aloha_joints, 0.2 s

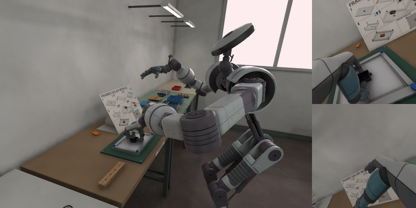R joints 24 65 30 138 -115 61 -80, 609 -338 1166, 49 76 -43, 82 -57 -9, 119, tips 21 -14 152, 30 130 154, 6 130 155. L joints 111 51 -100 120 42 -56 71, 675 88 822, -2 -9 -100, -96 28 -1, 15, tips 25 -33 133, 26 -82 135, 9 -56 79. Torso joints 397. Camera 550 1076 1385, 0 -95 -30, -100 -1 4
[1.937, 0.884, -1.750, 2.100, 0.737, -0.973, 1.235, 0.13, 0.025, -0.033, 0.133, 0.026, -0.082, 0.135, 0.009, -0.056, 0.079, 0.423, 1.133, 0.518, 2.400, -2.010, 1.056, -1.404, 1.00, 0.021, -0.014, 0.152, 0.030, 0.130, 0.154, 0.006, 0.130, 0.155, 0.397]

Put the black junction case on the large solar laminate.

[1.919, 0.892, -1.744, 2.102, 0.704, -0.949, 1.252, 0.00, 0.025, -0.043, 0.130, 0.028, -0.072, 0.131, 0.009, -0.056, 0.079, 0.423, 1.133, 0.518, 2.400, -2.010, 1.056, -1.404, 1.00, 0.021, -0.014, 0.152, 0.030, 0.130, 0.154, 0.006, 0.130, 0.155, 0.397]
